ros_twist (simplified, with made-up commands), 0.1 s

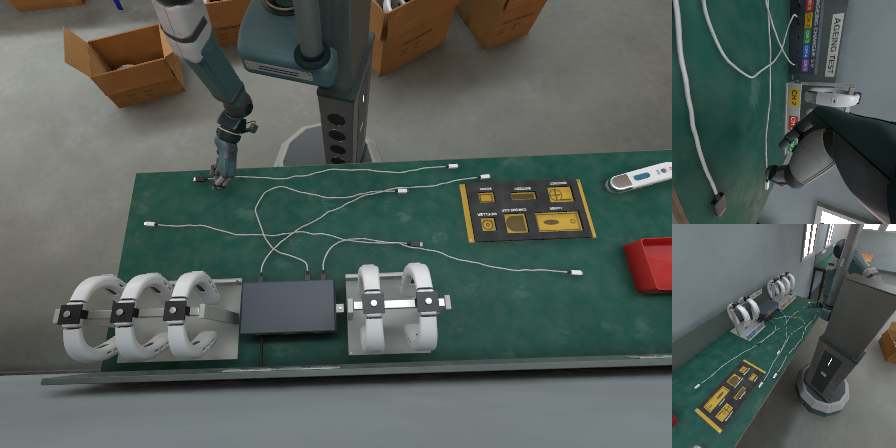R 186 451 83, 62 37 -69, -51 86 1, 18, tips 15 24 124, 15 70 126, 6 44 75. Base. Camera -312 791 989, 12 -31 -94, -96 -27 -3

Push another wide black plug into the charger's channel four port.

twist: {linear: {x: 0.139, y: -0.080, z: -0.059}, angular: {x: 0.01, y: 0.03, z: -0.31}}
gripper: {position: 0.018}
thumb: {thumb_x: 0.000, thumb_y: 0.000, thumb_z: 0.000}
index: {index_x: 0.000, index_y: 0.000, index_z: 0.000}
middle: {middle_x: 0.000, middle_y: 0.000, middle_z: 0.000}
cmd_vel: {linear: {x: 0.000, y: 0.000}, angular: {z: 0.00}}
